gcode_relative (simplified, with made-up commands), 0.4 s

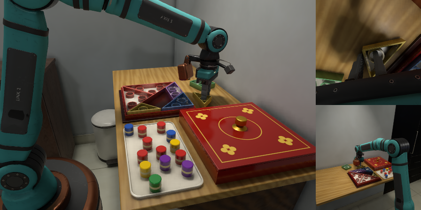R 760 132 20, 0 0 -100, -62 -79 0, 22. Camera 499 -579 366, 8 88 -46, 100 -10 0

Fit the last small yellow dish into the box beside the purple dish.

G91 G1 X-0.2 Y0.0 Z5.1 A-0.1 B0.1 C-0.3 S8.4
